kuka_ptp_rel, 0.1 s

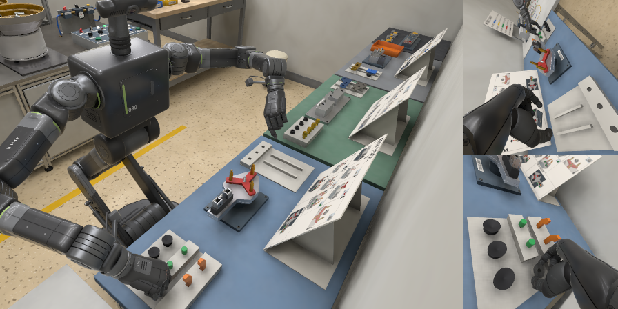R joints 55 66 -52 88 92 -58 -28, 517 -371 874, 0 0 -100, 77 64 0, 12, tips 15 28 124, 15 67 125, 6 44 68, -9 40 61, -21 40 55. L joints 74 68 -59 111 92 -61 -44, 490 262 1005, 41 11 -91, -26 97 0, 29, tips 15 -16 125, 15 -77 125, 7 -43 74, -10 -40 66, -22 -39 59. Torso joints 269. Base. Camera 847 -593 1613, -42 66 -63, 81 58 7

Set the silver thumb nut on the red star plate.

R: PTP_REL {A1 1.74, A2 -0.19, A3 0.08, A4 -0.50, A5 1.74, A6 -2.27, A7 -2.09}
R: GRIP(0.0)
R: SET_middle({middle_x 0.0, middle_y 0.0, middle_z -1.0})
R: SET_ring({ring_x 0.1, ring_y -0.1, ring_z -1.6})
L: GRIP(29.6)
